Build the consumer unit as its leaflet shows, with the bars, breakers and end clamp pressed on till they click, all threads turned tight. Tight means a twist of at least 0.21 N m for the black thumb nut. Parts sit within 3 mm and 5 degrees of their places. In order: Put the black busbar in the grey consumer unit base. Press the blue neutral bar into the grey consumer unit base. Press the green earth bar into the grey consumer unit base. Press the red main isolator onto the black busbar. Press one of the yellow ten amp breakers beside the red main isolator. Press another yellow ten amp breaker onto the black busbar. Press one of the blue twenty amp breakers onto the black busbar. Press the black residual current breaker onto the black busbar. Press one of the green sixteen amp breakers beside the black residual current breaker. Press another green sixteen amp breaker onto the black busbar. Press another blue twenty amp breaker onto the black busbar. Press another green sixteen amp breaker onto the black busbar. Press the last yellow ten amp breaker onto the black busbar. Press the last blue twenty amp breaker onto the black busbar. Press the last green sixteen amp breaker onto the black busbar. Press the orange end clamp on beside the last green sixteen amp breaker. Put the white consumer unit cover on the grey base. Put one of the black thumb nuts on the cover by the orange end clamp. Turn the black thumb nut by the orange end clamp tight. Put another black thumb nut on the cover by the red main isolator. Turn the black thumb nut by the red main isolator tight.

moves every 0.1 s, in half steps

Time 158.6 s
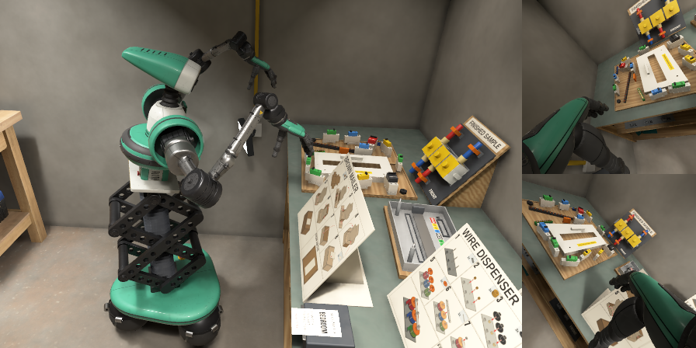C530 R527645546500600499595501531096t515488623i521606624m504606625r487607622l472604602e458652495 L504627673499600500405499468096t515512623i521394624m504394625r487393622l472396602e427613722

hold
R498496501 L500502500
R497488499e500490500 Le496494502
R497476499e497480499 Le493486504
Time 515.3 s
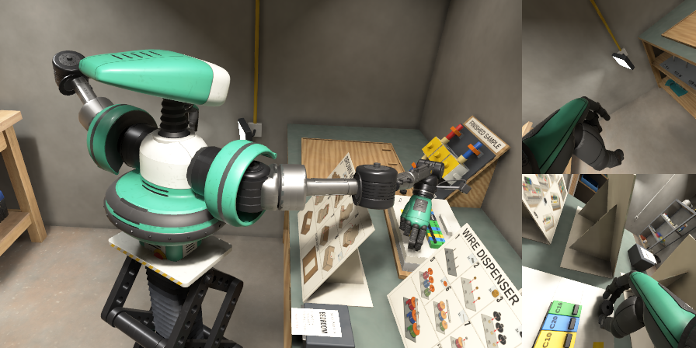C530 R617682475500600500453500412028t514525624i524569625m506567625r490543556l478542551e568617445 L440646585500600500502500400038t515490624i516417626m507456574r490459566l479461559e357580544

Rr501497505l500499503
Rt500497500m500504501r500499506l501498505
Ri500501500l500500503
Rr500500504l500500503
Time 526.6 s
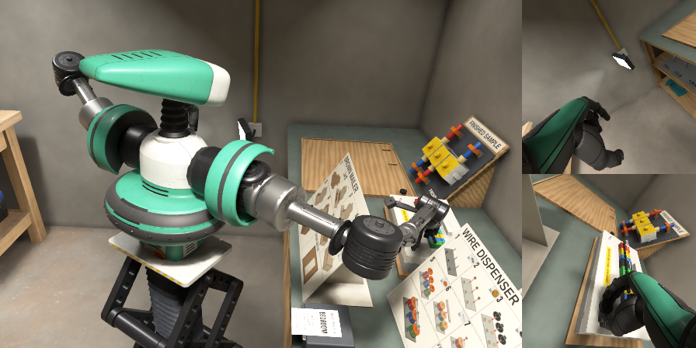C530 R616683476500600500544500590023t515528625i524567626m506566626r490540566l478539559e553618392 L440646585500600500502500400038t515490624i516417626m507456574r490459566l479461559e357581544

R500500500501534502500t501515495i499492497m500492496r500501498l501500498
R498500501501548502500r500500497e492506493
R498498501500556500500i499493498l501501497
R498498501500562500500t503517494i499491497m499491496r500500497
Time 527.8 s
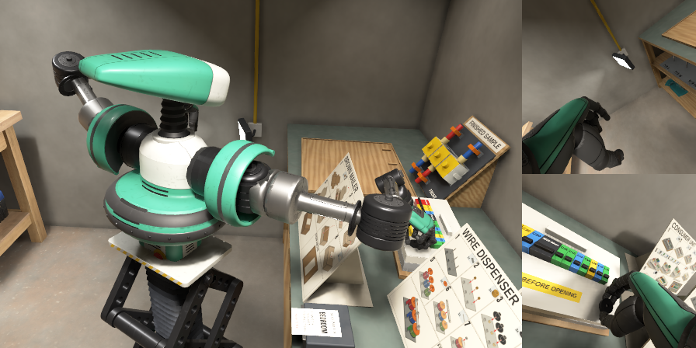C530 R617683476500600501592500460019t515530623i523565625m506563624r490541558l479541552e563615407 L440646585500600500502500400038t515490624i516417626m507456574r490459566l479461559e357581544

R504498498498616501500t502515495i499492497m500494497l500501499
R504498498498618501500t502513496i499494498m500495498r500501499e526488608
R504498498501618502500t503513497i499495499m500497499r500502499
R501498497501618502500t503516495m500496498
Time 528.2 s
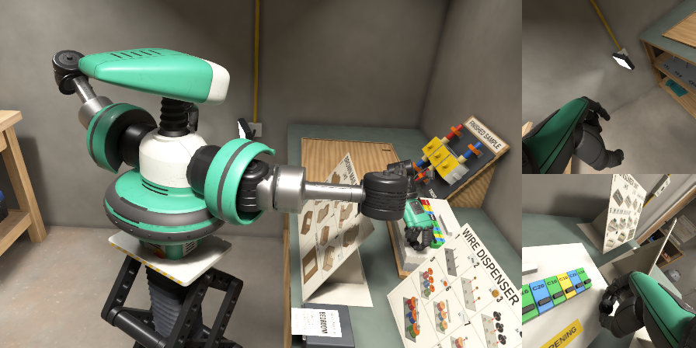C530 R617683476501600500525500403020t514528624i523563625m506563625r490543556l478542551e568613428 L440646585500600500502500400038t515490624i516417626m507456574r490459566l479461559e357580544

R501498497501614502500t504519494i499493498m500494497
R501498497501602502500t505521494i499491498m500492498
R501498497500586500500t504522493i499490497m500491497e497510555
R500498496500552500500t505522493
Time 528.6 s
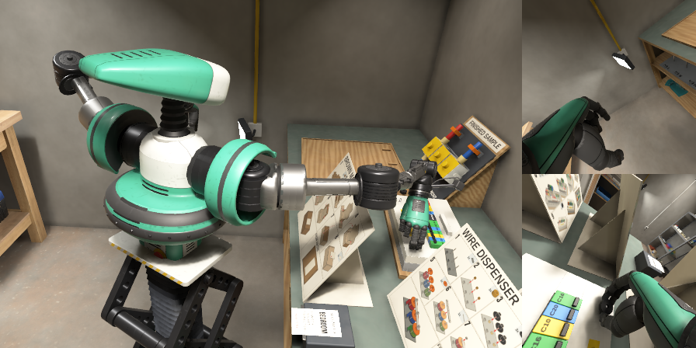C530 R617683476501600499461499408019t514529624i524563625m506563625r490543556l478542551e568616442 L440647585500600500502500400038t515490624i516417626m507456574r490459566l479461559e357580544

R501498497501522502500t505519494i498491497m500493497
Rt505516496i498493498m499494498
Rt504514496i499494498m499495498
Rt503510498i500496499m500497499
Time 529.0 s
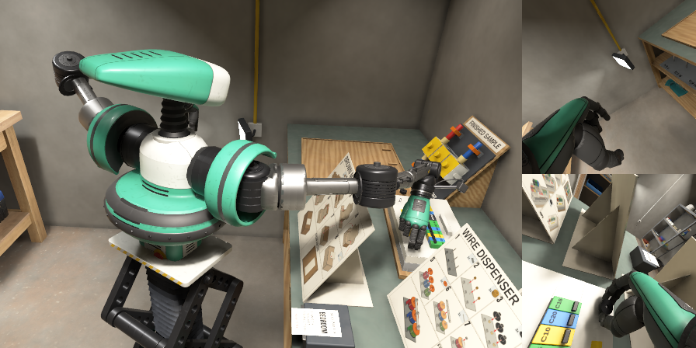C530 R617683476500600499457499410020t515528624i523563625m506563625r490543556l478542551e568616444 L440646585500600500502500400038t515490624i516417626m507456574r490459566l479461559e357581544

Rt501504500i500499500m501499500
Rt499500500i500501500m501501500
Rt500499500i500501500m500502500
Rt500499499i500502500m500502500
Rt500499499i500503500m500503500
Rt501496500i500506500m500506500r500499501l500499501
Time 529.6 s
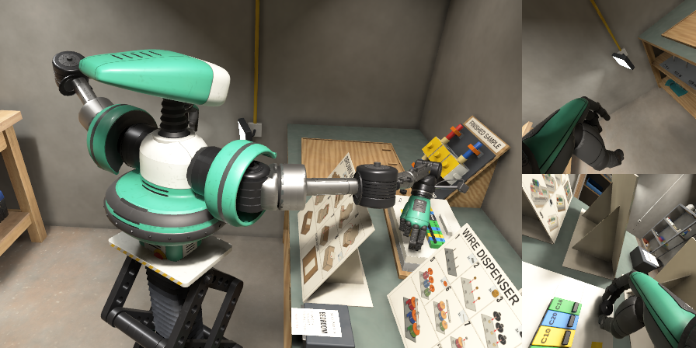C530 R617683475500600499457499410026t514525624i524566625m506565625r490543556l478542551e568616444 L440646585500600500502500400038t515490624i516417626m507456574r490459566l479461559e357581544

Rt501492500i500508500m500509500r500499502l500500503
Rt501494500r500498506l500499503
R500500500t500497500r500499504l501498506
Rr500499507
